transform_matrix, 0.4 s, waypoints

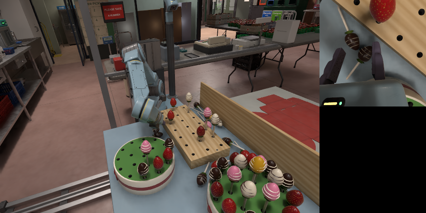R 517 -108 86, -42 49 -76, 66 74 11, 52. Base. Camera 1153 -314 556, -83 26 -50, 34 94 -7
matrix: -0.621 0.659 -0.424 0.517 0.452 0.744 0.493 -0.108 0.640 0.115 -0.759 0.086; gripper: 0.052
base: 0.000 0.000 0.000

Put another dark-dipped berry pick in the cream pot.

matrix: -0.679 0.516 -0.522 0.494 0.405 0.857 0.320 -0.102 0.613 0.006 -0.790 0.067
